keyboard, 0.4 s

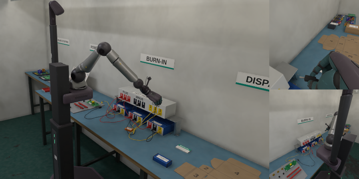R 221 580 1552, 35 82 46, 80 -1 -60, 1, tips 14 35 125, 16 57 126, 6 45 63, -10 43 56, -22 42 50. Base. Camera 887, 2 29 96, 100 -5 0

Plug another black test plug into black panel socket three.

> a52 r6 w47 e6 x1
